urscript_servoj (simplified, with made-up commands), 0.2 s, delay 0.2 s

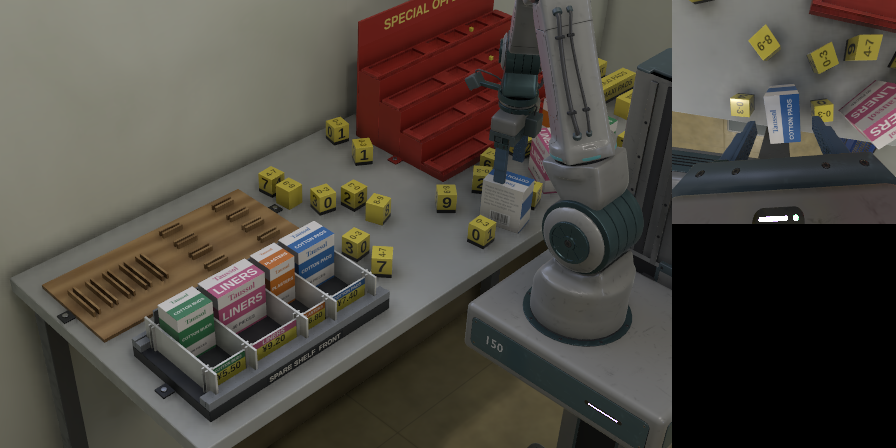R joints 89 17 -40 130 19 38 -67, -144 -299 113, 0 0 -100, -97 -26 0, 74. Torso joints 545. Base. Camera 1174 622 1115, -56 -59 -58, -72 69 0
servoj([1.5465, 0.3004, -0.7017, 2.2769, 0.3234, 0.6582, -1.1749])
rq_move(83)
set_torso([0.545])
set_base([0.000, 0.000, 0.0000])

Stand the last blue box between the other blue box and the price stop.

servoj([1.5896, 0.3338, -0.6621, 2.2982, 0.3837, 0.6057, -1.2334])
rq_move(97)
set_base([0.000, 0.000, -0.0002])
